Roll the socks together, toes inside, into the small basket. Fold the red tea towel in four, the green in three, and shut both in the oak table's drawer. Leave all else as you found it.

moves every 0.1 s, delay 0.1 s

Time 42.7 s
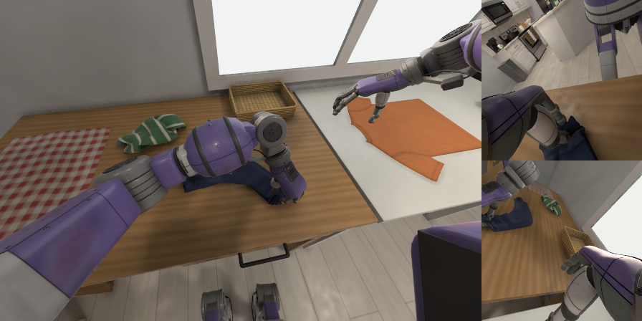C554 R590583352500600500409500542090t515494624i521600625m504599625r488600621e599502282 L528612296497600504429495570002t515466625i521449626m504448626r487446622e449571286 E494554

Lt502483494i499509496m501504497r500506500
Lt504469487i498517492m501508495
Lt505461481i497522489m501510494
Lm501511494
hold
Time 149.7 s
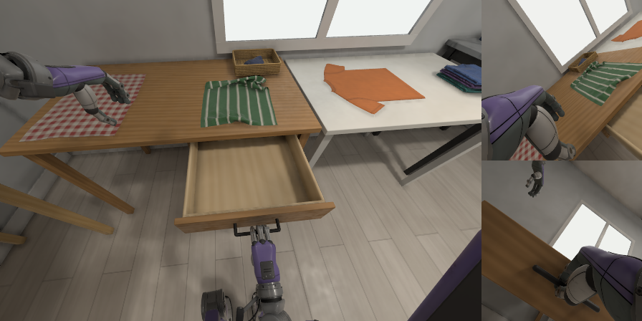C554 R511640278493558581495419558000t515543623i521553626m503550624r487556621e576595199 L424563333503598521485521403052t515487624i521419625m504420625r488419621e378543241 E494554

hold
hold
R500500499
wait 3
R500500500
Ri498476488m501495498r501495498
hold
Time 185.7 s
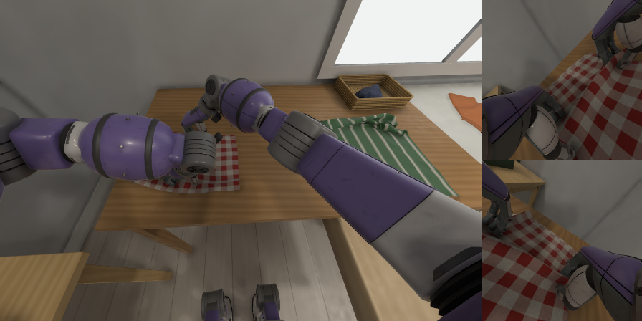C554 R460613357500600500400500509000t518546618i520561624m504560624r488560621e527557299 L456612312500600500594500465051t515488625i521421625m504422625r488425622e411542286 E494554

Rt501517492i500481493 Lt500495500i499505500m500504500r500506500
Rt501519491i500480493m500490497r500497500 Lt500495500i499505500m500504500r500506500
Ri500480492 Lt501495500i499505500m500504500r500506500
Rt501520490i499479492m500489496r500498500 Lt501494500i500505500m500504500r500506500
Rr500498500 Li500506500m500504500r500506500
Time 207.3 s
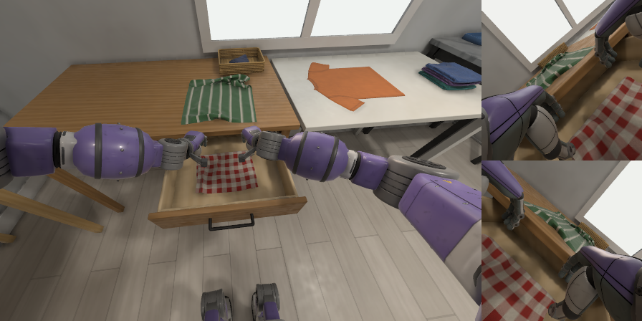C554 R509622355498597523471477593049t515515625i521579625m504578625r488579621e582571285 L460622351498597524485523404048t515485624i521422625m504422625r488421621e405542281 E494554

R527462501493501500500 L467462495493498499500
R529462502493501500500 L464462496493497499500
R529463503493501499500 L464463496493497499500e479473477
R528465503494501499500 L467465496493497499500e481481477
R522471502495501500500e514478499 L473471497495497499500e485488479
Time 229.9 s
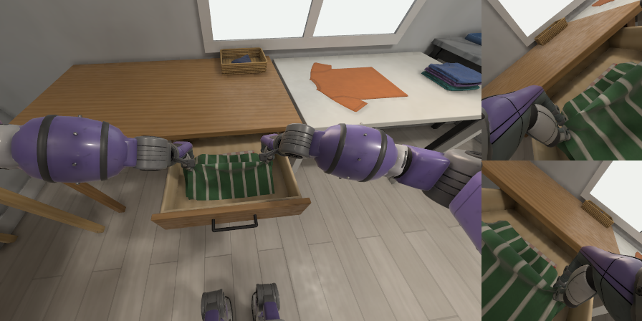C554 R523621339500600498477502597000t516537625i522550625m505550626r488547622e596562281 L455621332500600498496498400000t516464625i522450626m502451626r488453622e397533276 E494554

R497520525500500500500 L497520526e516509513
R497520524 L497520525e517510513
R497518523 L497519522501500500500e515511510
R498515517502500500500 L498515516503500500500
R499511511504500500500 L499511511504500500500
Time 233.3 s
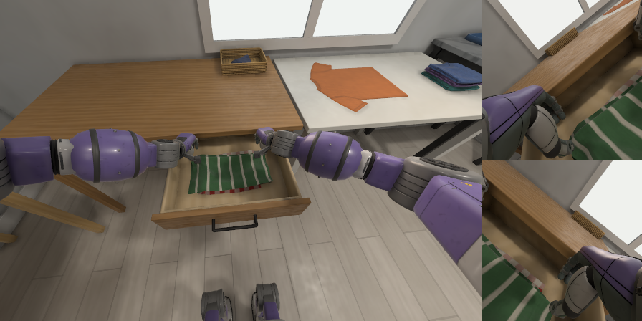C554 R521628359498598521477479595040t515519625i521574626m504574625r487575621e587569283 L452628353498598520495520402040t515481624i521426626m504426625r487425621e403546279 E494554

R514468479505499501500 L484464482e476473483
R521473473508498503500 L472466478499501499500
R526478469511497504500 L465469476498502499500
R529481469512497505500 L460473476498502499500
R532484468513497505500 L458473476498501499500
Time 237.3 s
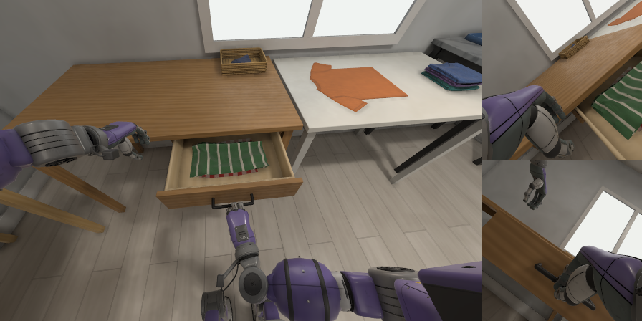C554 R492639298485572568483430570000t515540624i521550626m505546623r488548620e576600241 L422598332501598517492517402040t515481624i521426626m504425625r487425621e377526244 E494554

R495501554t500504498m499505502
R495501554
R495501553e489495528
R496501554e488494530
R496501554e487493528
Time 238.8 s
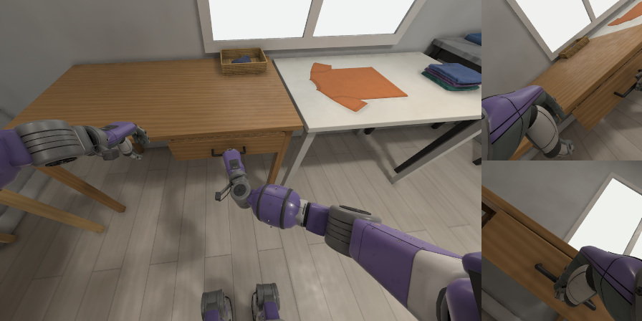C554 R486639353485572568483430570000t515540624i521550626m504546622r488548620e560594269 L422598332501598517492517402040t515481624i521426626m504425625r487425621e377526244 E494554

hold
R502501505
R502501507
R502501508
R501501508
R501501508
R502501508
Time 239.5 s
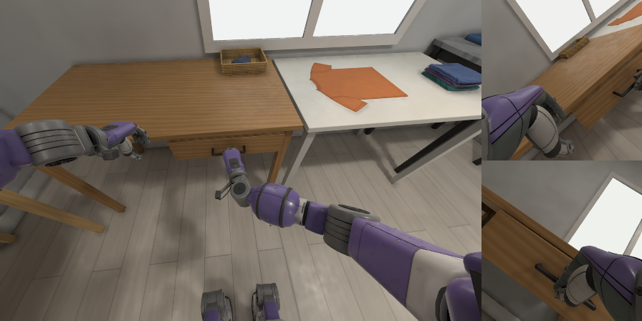C554 R486639354485572568483430570000t515540624i521550625m504546622r488548620e559594270 L422598332501598517492517402040t515481624i521426626m504425625r487425621e377526244 E494554

R502501508500499501500
R502501508
R502501508
R502501508
R502501509
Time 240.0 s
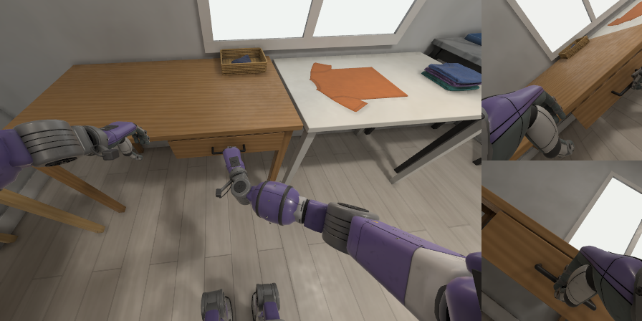C554 R486639356483572568483430570000t515540624i521550626m504546622r488548620e558594271 L422598332501598517492517402040t515481624i521426626m504425625r487425621e377526244 E494554

R502501509
R502501508
R502501508
R502501508
R502501508
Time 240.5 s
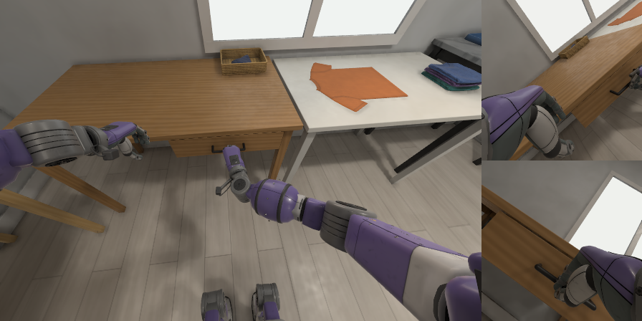C554 R486639358483572568483430570000t515540624i521550626m504546622r488548620e557593272 L422598332501598517492517402040t515481624i521426626m504425625r487425621e377526244 E494554

R502501508
R502501509499500500500
R503502509
R503502509
R500501501
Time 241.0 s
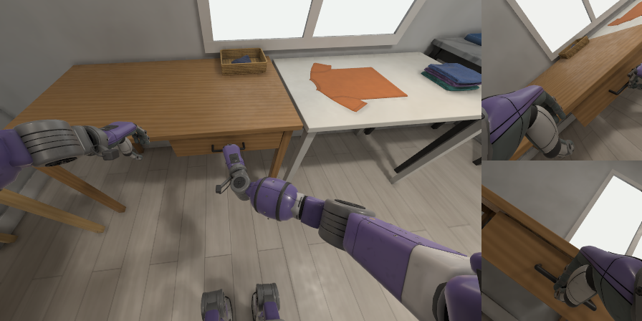C554 R486639360483572567483431570000t515540624i521549625m504545622r488547620e557593273 L422598332501598517492517402040t515481624i521426626m504425625r487425621e377526244 E494554

hold
hold
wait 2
Rm500504502
hold
R503500495t500499500i500502500m500508503r499506502
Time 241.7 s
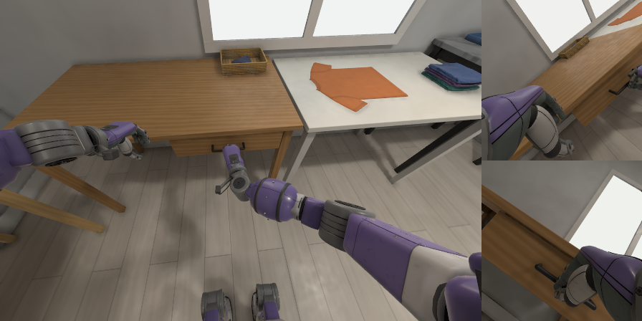C554 R486639359483572567484431570000t515540624i521550626m504547623r488549621e557593272 L422598332501598517492517402040t515481624i521426626m504425625r487425621e377526244 E494554

R506498483t500487501i501515501m499517503r499514502
R512495471t500475501i500525501m500525502r500523501
R518492463499499499500t500475500i500526500m500525500r500525500e534502483
R527488465498499499500r501517499e542496484
R533484472497498499500r500509499e546490486
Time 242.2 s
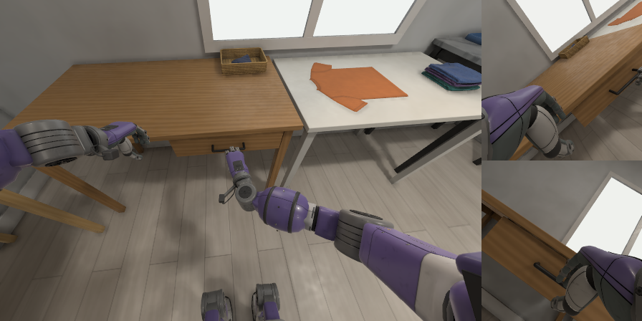C554 R491637348484573567483431571036t515521625i522572627m504571626r487571623e567595266 L422598332501598517492517402040t515481624i521426626m504425625r487425621e377526244 E494554

R537482478496498499500t500499500e548484489
R540481481495497499500
R541480482495497499500r500501500
R540480483495498498500
R533483486496498498500
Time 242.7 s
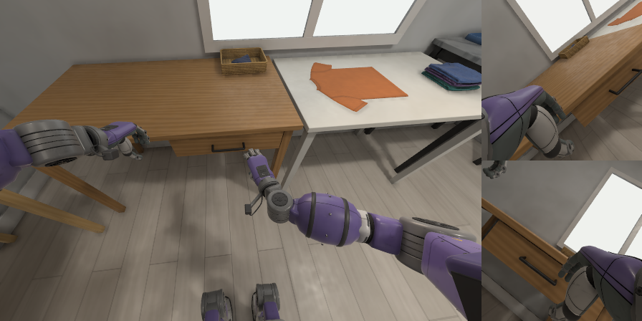C554 R510627334482578560479437575050t515514624i522579626m504579625r487579622e592585259 L422598332501598517492517402040t515481624i521426626m504425625r487425621e377526244 E494554

R524488490497498499500e526477495
R515493494
R506497498
hold
hold
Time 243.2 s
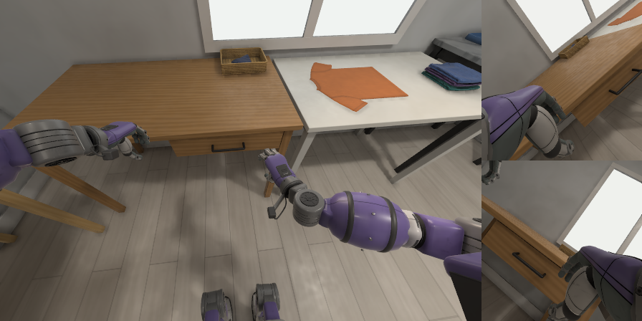C554 R522621329482581556476441577050t515515624i522579626m504579625r487580622e604576256 L422598332501598517492517402040t515481624i521426626m504425625r487425621e377526244 E494554

hold
hold
R501501500
hold
hold
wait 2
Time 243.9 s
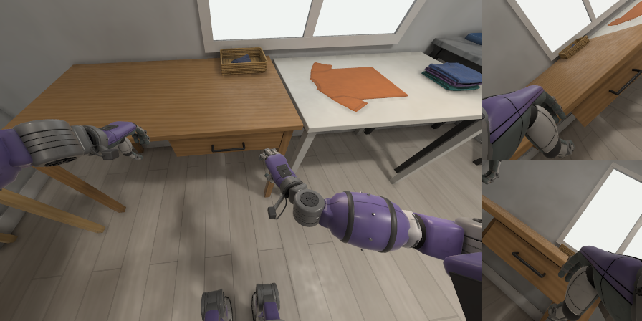C554 R522622329482581556476441577050t515515624i522579626m504579625r487580622e604576256 L422598332501598517492517402040t515481624i521426626m504425625r487425621e377526244 E494554

hold
hold
hold
hold
hold
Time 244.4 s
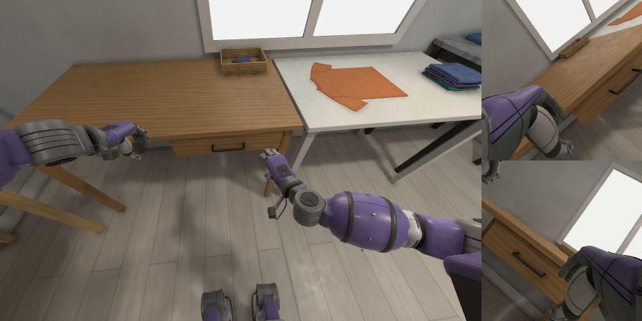C554 R522622329482581556476441577050t515515624i522579626m504579625r487580622e604576256 L422598332501598517492517402040t515481624i521426626m504425625r487425621e377526244 E494554

done
